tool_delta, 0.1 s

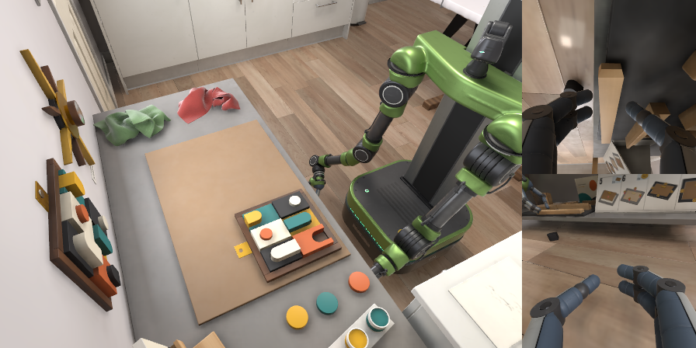R 225 1451 1075, -62 31 -72, -76 0 65, 22, tips 0 -20 145, 12 19 146, -12 19 146. L 153 1412 494, -27 88 38, -89 -8 -45, 41, tips 0 30 146, 12 -29 146, -12 -28 146. Base. Camera 1542, -1 76 65, 100 1 0

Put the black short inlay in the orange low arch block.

R500500500500500500500t500500500i500500500m500500500 L494491488500500500499t500500500i500500500m500500500 B500500500
